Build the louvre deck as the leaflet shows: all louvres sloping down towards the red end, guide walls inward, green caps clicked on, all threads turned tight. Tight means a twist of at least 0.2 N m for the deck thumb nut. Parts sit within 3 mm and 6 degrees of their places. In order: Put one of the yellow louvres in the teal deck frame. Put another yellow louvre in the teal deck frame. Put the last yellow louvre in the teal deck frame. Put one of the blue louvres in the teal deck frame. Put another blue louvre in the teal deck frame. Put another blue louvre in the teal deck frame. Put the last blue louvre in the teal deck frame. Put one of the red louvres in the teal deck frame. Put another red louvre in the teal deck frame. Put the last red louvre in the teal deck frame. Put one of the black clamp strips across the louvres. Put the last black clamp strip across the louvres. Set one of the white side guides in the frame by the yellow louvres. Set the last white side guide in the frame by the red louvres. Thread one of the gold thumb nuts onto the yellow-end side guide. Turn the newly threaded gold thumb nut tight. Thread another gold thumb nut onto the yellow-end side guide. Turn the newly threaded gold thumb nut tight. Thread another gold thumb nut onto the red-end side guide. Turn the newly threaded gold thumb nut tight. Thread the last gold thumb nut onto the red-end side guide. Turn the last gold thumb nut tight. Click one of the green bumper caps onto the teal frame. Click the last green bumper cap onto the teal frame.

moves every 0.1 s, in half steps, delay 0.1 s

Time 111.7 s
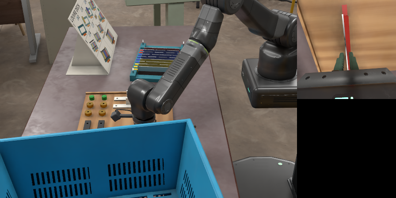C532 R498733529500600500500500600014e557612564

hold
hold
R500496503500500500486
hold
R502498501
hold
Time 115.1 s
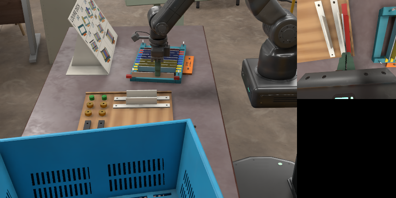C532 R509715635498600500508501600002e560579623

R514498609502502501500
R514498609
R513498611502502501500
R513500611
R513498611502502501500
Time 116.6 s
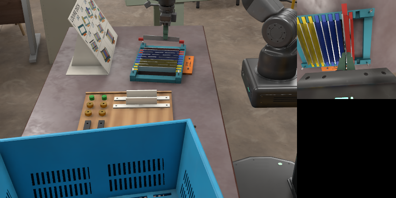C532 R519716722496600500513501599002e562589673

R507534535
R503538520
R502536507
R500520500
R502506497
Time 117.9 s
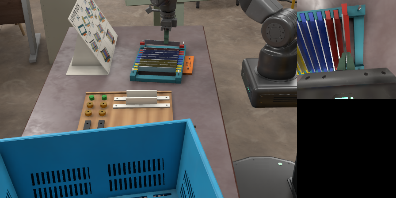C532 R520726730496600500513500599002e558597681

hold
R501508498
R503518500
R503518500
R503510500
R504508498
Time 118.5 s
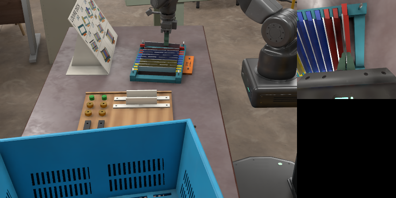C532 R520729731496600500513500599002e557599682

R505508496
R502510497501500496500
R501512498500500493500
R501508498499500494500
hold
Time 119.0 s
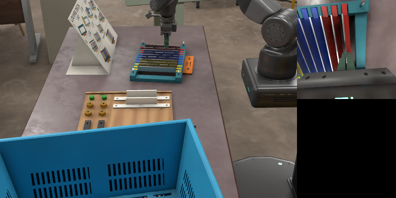C532 R520732730499600500513500599002e555602682

R501500498
hold
R501500498500500500512
hold
hold
hold
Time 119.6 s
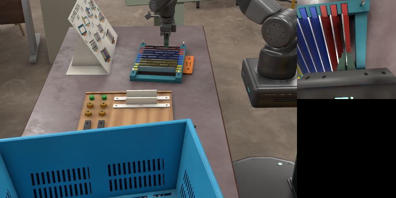C532 R520733730500600500513500599013e555602683

R501494498
R499470494500496500500
R496446485500490500520
R486442458500480500500
R475452429500474500500
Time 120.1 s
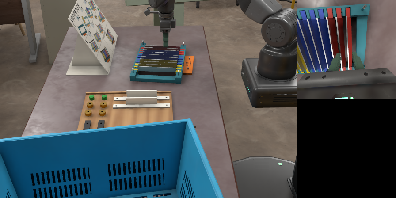C532 R519726728500600500508500600034e557599680

R463470408500470500500
R460486399500468500500
R460496396500466500500
R458498395500466500500
R458498395500466500500
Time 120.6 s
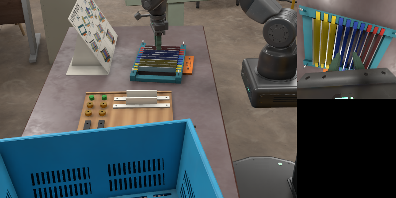C532 R509721704500600500479500598034e554591665

R458498395500468500500
R459498393499468502500
R458498395499468502500
R458498395500466500500
R458500395500466500500
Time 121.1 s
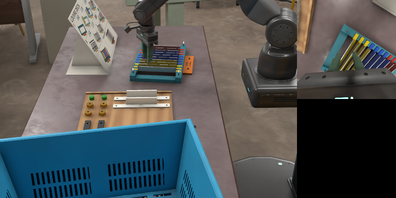C532 R498721676500600500451500587034e549590648

R458498395499468502500
R460498396499468502500
R460498396498466499500
R458500395498466499500
R458500395499468502500
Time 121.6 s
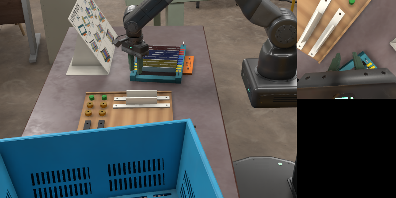C532 R486721648500600500426500568034e545592632

R460498396499468502500
R458498398500468500500
R458500398500468500500
R458498395499466502500
R460498396499466502500
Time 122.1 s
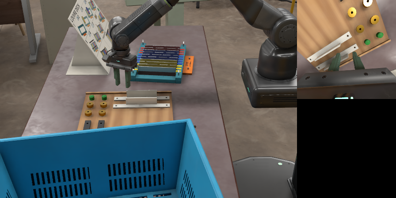C532 R474721620500600500410500543034e541597616

R458498398500468500500
R458500398500468500500
R459500400499468502500
R463502406497470500500
R467512419497472500500
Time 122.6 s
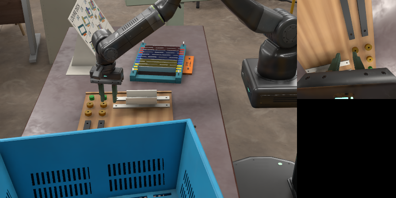C532 R463721593500600500401500514034e538606602

R472522433500478500500
R481536449500488500500
R487544463499496502500
R493544482
R498536493
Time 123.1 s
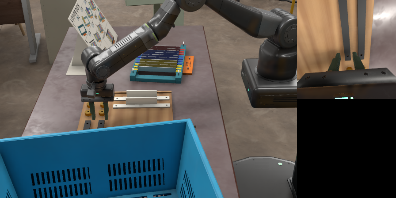C532 R457730578500600500400500501034e533619592

R501522498
hold
hold
R500498503
R500500503
R500510503
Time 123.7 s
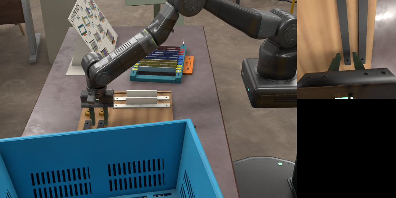C532 R457734577500600500400500501034e532622591

R502520504
R502524504
R502520501
R502510501
hold
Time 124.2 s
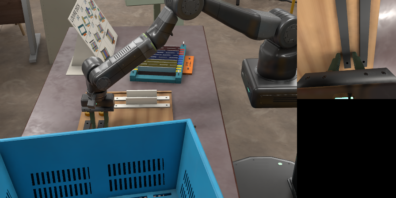C532 R456739578500600500400500501034e531625591

hold
R502498501500500500466
hold
hold
hold
hold
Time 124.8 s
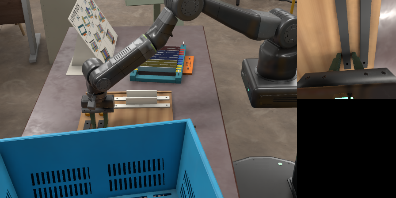C532 R456739578500600500400500501021e531626591

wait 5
R502498504
hold
R502498504
hold
hold
R502474501
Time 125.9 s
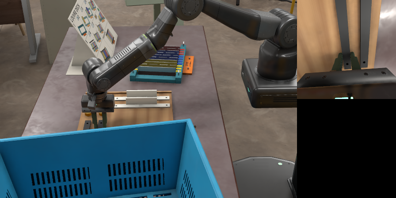C532 R457739578500600500400500501021e531626591

R502446504
R503424510
R507422525
R514434552500502500500
R518454580
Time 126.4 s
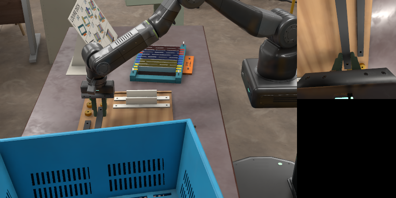C532 R457724581500600500400500501021e534617593

R522474598500502500500
R524488607500504500500
R524496609
R524498609500502500500
R525498608500502500500
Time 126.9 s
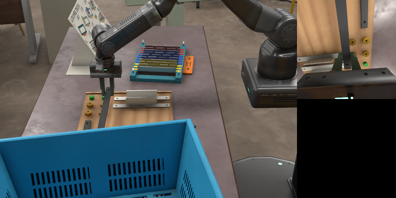C532 R463720608500600500400500503021e537605607

R527498609
R524498609500502500500
R524498609501504498500
R525498608
R525498608502502501500
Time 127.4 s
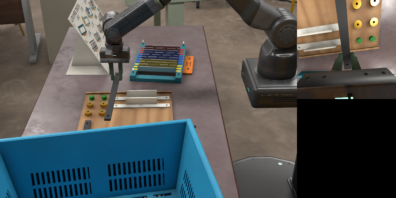C532 R469720637501600501400500506021e538600623

R525498608502502501500
R525498608500504500500
R525498608
R525498608500502500500
R524498607502502501500
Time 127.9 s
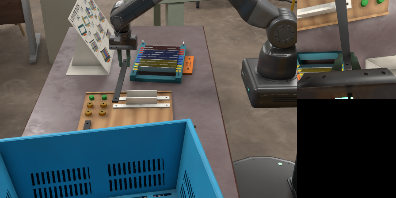C532 R476720666500600501400500508021e539599639

R524498607
R525498608500502500500
R525498608500504500500
R524498607
R525498605503502500500
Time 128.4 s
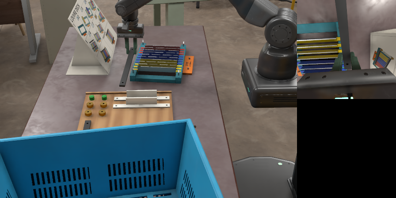C532 R482720695500600501401500510021e542600655

R525496608503502500500
R525498605500504500500
R524498602
R524498597500502500500
R520500584
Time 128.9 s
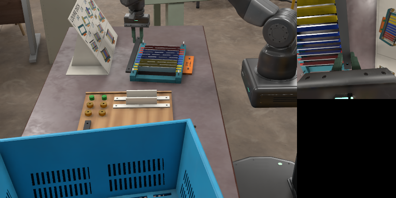C532 R488720723500600502401500512021e544606671

R516502569502502501500
R514506552
R510508537
R507514520
R504518508
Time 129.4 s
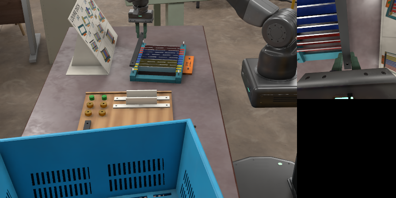C532 R491722739500600502401500513021e546612681

R502512501
R501504498
hold
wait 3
R501496496
R502496494
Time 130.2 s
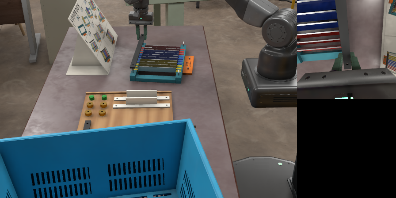C532 R492725739500600502401500513021e545614682

hold
hold
hold
R500502497
R500506497
R501508496
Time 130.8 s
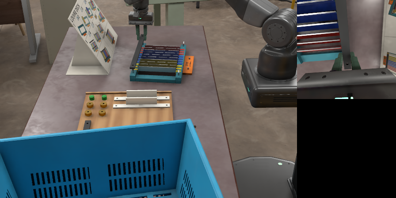C532 R491725739500600502401500513021e545614682

R502506497
R504506498500500503500
R504506498500500507500
R504508498
R503508500
